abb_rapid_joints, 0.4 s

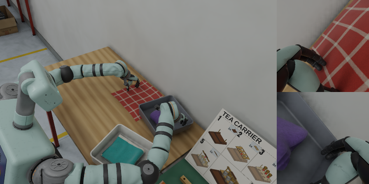R joints 94 59 -57 76 86 -86 71, 733 -257 872, 0 1 -100, 99 -13 0, 68, tips 13 -1 105, 18 79 105, 3 79 105. L joints 93 37 -49 64 74 -87 65, 754 119 833, 1 1 -100, -100 5 -1, 50, tips 13 -8 105, 18 -71 105, 3 -70 105. Torso joints 100. Base. Camera 48 -653 1784, 51 52 -68, 77 -63 10
T_ROB_R: MoveAbsJ [93.8,59.5,-56.7,75.5,86.0,-86.2,70.6], vmax, fine, tool0;
T_ROB_R: g_MoveTo 67.8;
T_ROB_R: Set_thumb [12.7,-1.0,104.7];
T_ROB_R: Set_index [18.1,79.3,105.2];
T_ROB_R: Set_middle [3.3,79.4,105.1];
T_ROB_L: MoveAbsJ [92.7,37.3,-49.3,64.4,73.7,-86.9,65.2], vmax, fine, tool0;
T_ROB_L: g_MoveTo 50.0;
T_ROB_L: Set_thumb [12.8,-7.8,104.8];
T_ROB_L: Set_index [17.8,-70.7,105.4];
T_ROB_L: Set_middle [3.3,-70.3,105.3];
Set_torso [99.6];
Set_base [0.0,0.0,0.0];

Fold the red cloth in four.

T_ROB_R: MoveAbsJ [93.6,59.9,-56.4,75.5,86.2,-86.1,69.9], vmax, fine, tool0;
T_ROB_R: g_MoveTo 67.4;
T_ROB_R: Set_thumb [12.7,-0.9,104.7];
T_ROB_R: Set_index [18.1,79.5,105.2];
T_ROB_R: Set_middle [3.3,79.6,105.1];
T_ROB_L: MoveAbsJ [91.1,40.1,-48.2,65.4,74.8,-86.2,62.6], vmax, fine, tool0;
T_ROB_L: g_MoveTo 49.9;
T_ROB_L: Set_thumb [12.8,-8.6,105.2];
T_ROB_L: Set_index [18.0,-71.5,104.8];
T_ROB_L: Set_middle [4.2,-71.3,106.2];
Set_base [0.0,-0.1,0.0];
